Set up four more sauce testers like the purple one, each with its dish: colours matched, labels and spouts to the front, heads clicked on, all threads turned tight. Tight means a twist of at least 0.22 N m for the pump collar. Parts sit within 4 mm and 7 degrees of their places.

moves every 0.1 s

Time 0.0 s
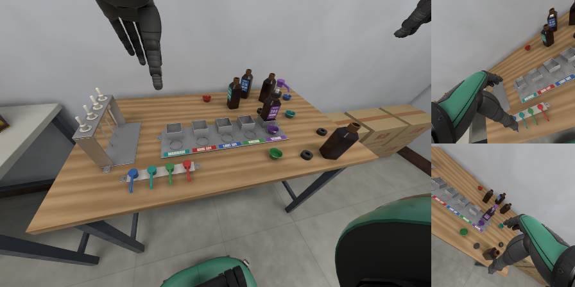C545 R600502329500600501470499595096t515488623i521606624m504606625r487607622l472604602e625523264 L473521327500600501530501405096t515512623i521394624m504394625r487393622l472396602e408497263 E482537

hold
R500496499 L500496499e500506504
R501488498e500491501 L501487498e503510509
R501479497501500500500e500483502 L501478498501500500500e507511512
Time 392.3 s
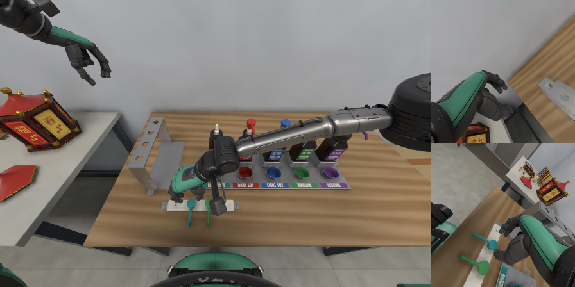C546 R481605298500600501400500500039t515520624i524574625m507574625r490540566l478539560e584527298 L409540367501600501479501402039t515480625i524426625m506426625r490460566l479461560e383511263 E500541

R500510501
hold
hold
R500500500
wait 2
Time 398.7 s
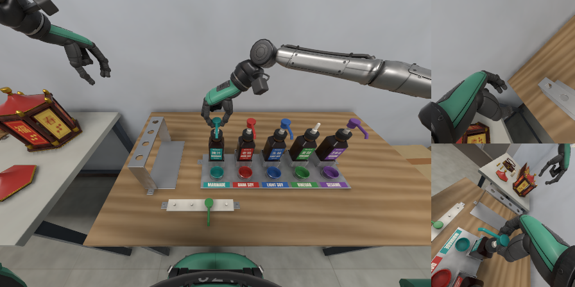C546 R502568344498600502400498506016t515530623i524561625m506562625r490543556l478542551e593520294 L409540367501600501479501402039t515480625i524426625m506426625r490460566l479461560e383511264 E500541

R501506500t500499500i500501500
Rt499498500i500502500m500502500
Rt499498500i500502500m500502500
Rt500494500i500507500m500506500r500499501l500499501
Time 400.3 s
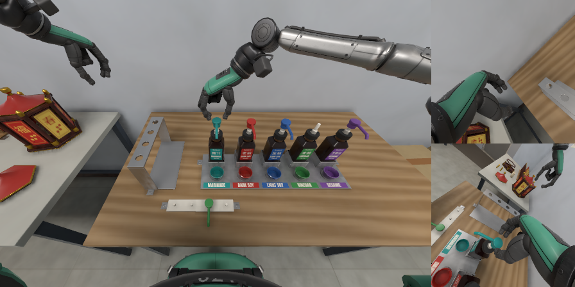C547 R502560344499600500400499506034t515522625i524571625m506571625r490540566l479539560e592516293 L409540367501600501479501402039t515480625i524426625m506426625r490460566l479461560e383511263 E500541

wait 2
Rt500506500i500496500m500495500
Rt500512500i500490500m500489500
Rt500511500i500489501m500489500
Rt500506499i499498500m500497499
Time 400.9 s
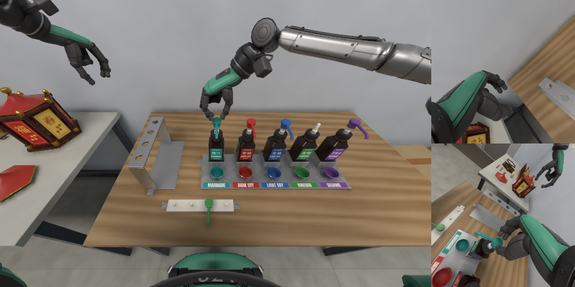C547 R502560344499600500400499506016t515532625i524563626m506562625r490540566l479539560e592516293 L409540367501600501479501402039t515480625i524426625m506426625r490460566l479461560e383511263 E500541

Rt502523491i498490496m499489495r500501498l500500498
Rt500504498i500496499m500497499r499500500l499500500
Rt502516494i499489497m500491497r500500499l500500499
Rt504524487i498484494m499487494r500500497l501500497
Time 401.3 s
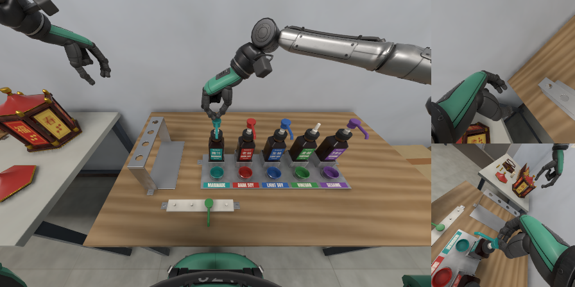C547 R502560344499600500400499506000t516544620i523555624m506555623r490540565l478539559e592516293 L409540367501600501479501402039t515480625i524426625m506426625r490460566l479461560e383511263 E500541

Rt499490504i501504502m500504503r500500501l501500501
Rt499487505i500505502m501507504l500500502
R501500500r500500502l500500502
Rr500500501
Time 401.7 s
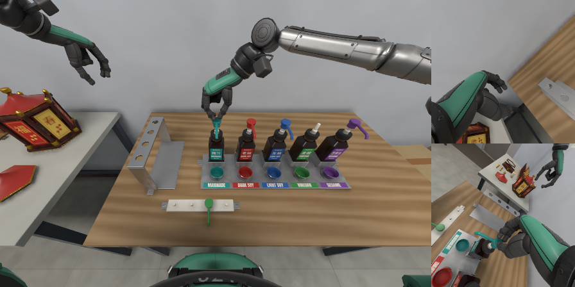C547 R502560344499600500400499506007t515537624i524558625m506558625r490540566l479539559e592516293 L409540367501600501479501402039t515480625i524426625m506426625r490460566l479461560e383511263 E500541

R502502500
R502506500
R502510500
R502512500
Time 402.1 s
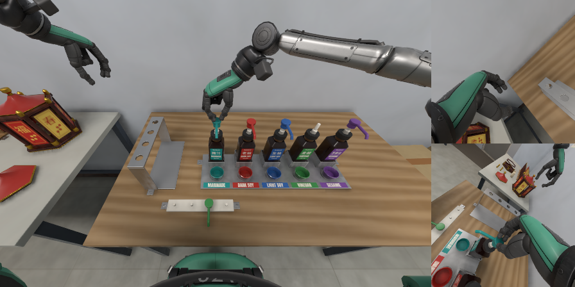C547 R503562344499600501400499506009t515535624i524559625m506558625r490540566l479539559e593517293 L409540367501600501479501402039t515480625i524426625m506426625r490460566l479461560e383511263 E500541

R502514499
R503518500t500499500
R504519500
hold
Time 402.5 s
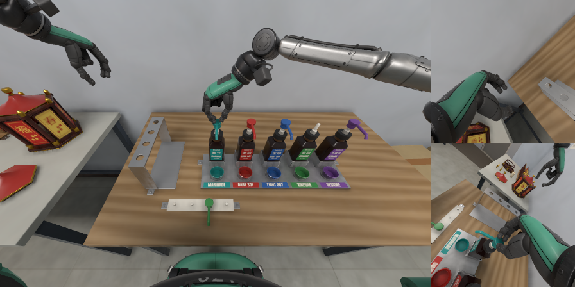C546 R503563344498600502400498506009t515535624i523558625m506558624r490540566l479539559e593518294 L409540367501600501479502402039t515480625i524426625m506426625r490460566l479461560e383511264 E500541

R504515500m501501501
hold
Rm501502502
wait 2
R503510500498499498500t500492501i501507501m500510502
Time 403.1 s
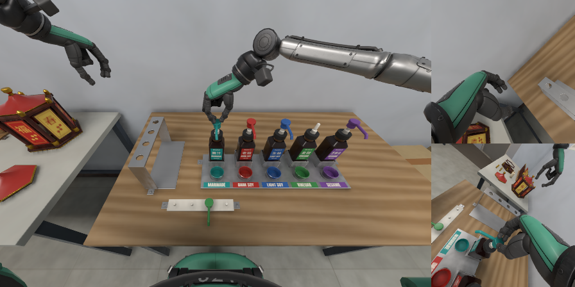C546 R503563344498600502400497506009t515535624i524559625m507558624r490540566l479539559e594519294 L409540367501600501479502402039t515480625i524426625m506426625r490460566l479461560e383511264 E500541

R502505500498497498500t500484500i501515501m500517502
R500500500499496498500t500480499i501519500m500522501
R498496500t500490499i500518499m500521501
R497496499500498499500t500498500i499509499m500515501
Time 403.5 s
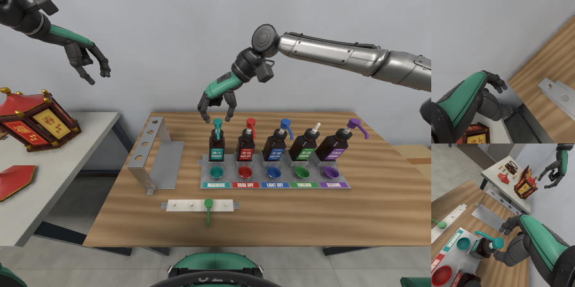C547 R503562344499600501400499502048t515517624i524579625m507581625r490540566l479539559e592518293 L409540367501600501479501402039t515480625i524426625m506426625r490460566l479461560e383511263 E500541

Ri499498500m500499500
Rt500502501i500494501m500492500
Rm500491500
Rt500501500
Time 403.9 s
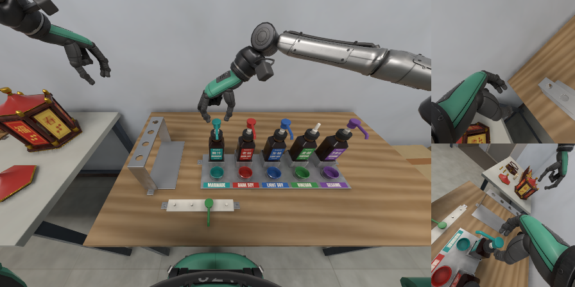C547 R502562344499600501400499501041t515519625i524575626m506575625r490540566l479539559e592518294 L409540367501600501479501402039t515480625i524426625m506426625r490460566l479461560e383511263 E500541

R500501501i500499500
R500506500
R500512500e500500500
R500515500e499502501
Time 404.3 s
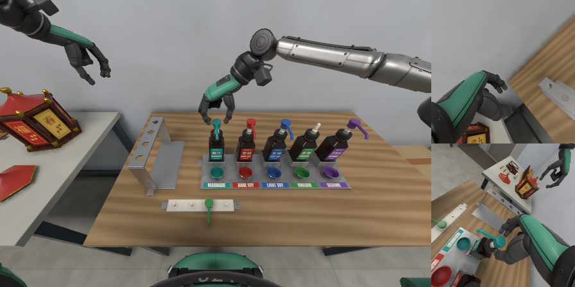C547 R503565344499600501400499501039t515520624i524574626m506574625r490540566l479539559e592519294 L409540367501600501479501402039t515480625i524426625m506426625r490460566l479461560e383511263 E500541

R500513500
R500509499
R501505499
hold
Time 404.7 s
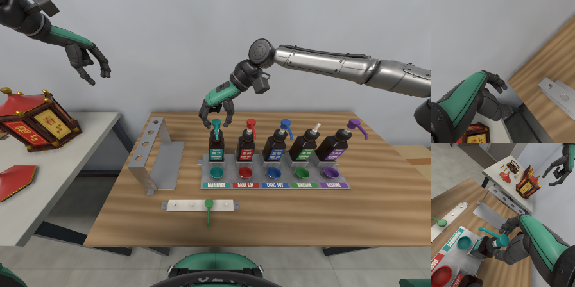C547 R503569344499600501400499502039t515520624i524574626m506574625r490540566l479539559e592520294 L409540367501600501479501402039t515480625i524426625m506426625r490460566l479461560e383511263 E500541

R500500500
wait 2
Rt500502500i500497500m500497500
Rt500508500i500491500m500491500
Rt500512500i500487500m500488500
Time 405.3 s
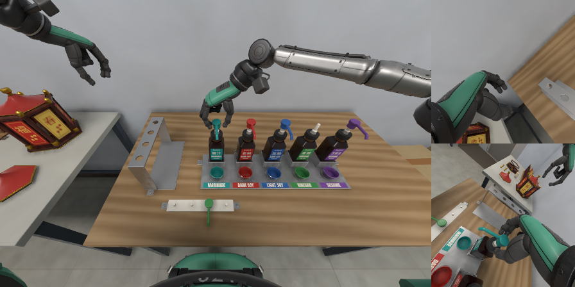C547 R502569344499600501400499502029t515525624i524568626m506568626r490540566l479539559e592520294 L409540367501600501479501402039t515480625i524426625m506426625r490460566l479461560e383511263 E500541

Rt500511500i500494500m500494500
Rt500504500i500495500m500499500
Rt500502499i500496499m500496499
Rt501511496i499491497m499491496r500500498l500500498
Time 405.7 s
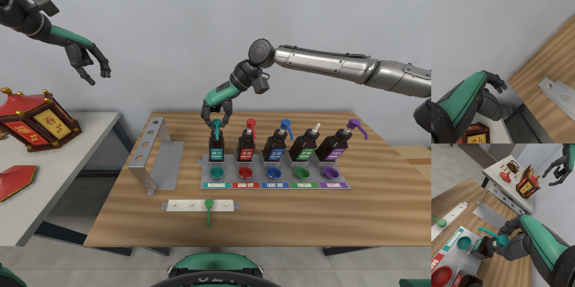C547 R502569344499600501400499502018t515530624i524562626m506564626r490540566l479539559e592520294 L409540367501600501479501402039t515480625i524426625m506426625r490460566l479461560e383511263 E500541

Rt501517494i498490496m499489495r500500497
Ri498492497m500491496r500500497l501500497
Rt501517495m500491497r500500497
Rr500500497l501501497
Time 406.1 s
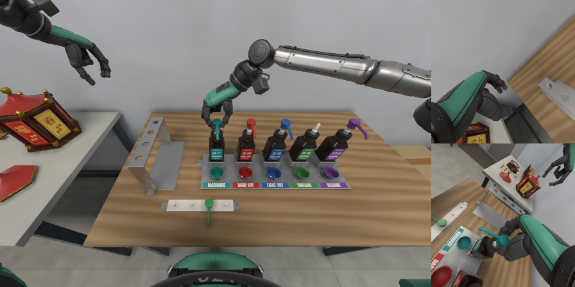C547 R502569344499600501400499501016t515531624i523561625m506562625r490540562l479539556e592520294 L409540367501600501479501402039t515480625i524426625m506426625r490460566l479461560e383511263 E500541

R501497500i499492498r500500497
R501495500r500500497l500500498
R500494500r500501497l500500498
R500494499t502519494i498491497m499489496l500500498
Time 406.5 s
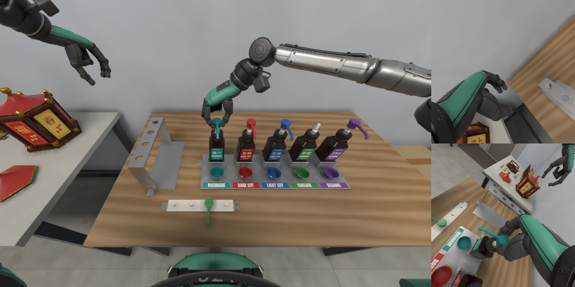C547 R503568344499600501400499502016t515531624i524561625m506563625r490540558l479540553e592520294 L409540367501600501479501402039t515480625i524426625m506426625r490460566l479461560e383511263 E500541

R500495499t502521492i498490496m499488495r500501498l500501498
Rt502524491i498488496m500487494
Rr499501499l500501499
R500496500t502523491l500501499
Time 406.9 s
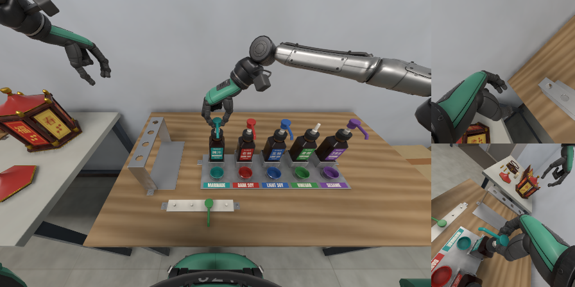C547 R503567344499600501400499501015t515531624i524560625m507562625r490541557l478541551e592520294 L409540367501600501479501402039t515480625i524426625m506426625r490460566l479461560e383511263 E500541

Rr499501499
R500497499
hold
R500501499500500501500
